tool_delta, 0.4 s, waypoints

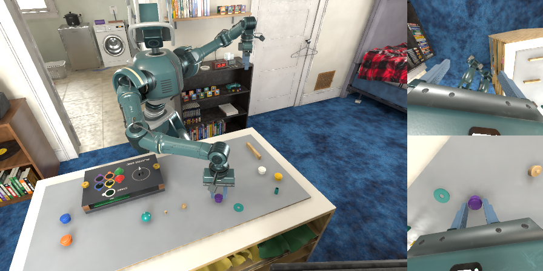R 41 672 543, 0 100 1, -100 0 7, 34. L 227 402 1247, 0 100 0, -3 0 -100, 110. Base. Camera 1573, -1 58 81, 100 2 0

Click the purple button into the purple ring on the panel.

R500500500500500501468 L500500499 B500500500
